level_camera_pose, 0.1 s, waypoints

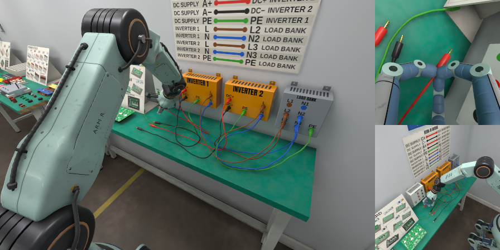R -158 457 798, -36 78 51, 45 -33 83, 1, tips 0 -9 133, 5 3 131, -8 7 133. Camera 519, -4 58 81, 100 6 0
R461614449464578551545467583001t500500500i500500500m500500500

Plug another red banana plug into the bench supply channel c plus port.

R459599448472572563561462570000t500509493i490494492m511491490
